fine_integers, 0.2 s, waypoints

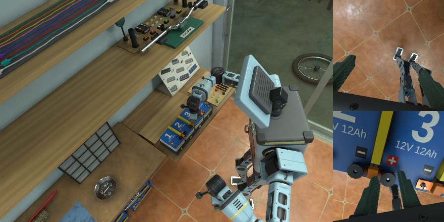R 435 -183 128, 0 0 -100, -10 -100 0, 30. L 312 381 230, 0 0 -100, 15 -99 0, 104. Base. Camera 357 728 1474, 17 -59 -79, -98 -10 -14
43525,-18309,12810,-31331,1506,-25,3036,31247,38076,22964,31319,2424,31,10392,0,0,0

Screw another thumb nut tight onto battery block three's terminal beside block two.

43558,-18294,12769,-31230,-2925,0,36,31255,38117,22914,31319,2423,18,10392,-1,-17,1
